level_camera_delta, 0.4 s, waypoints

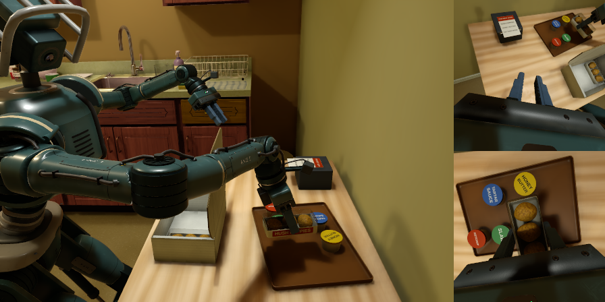R 138 496 723, 34 94 4, 12 0 -99, 56. L -35 367 1151, 56 73 -40, -58 0 -82, 22. Base. Camera 588, -1 39 92, 100 4 0

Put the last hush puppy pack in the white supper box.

R469337516500506500498 L500500500 B500500500
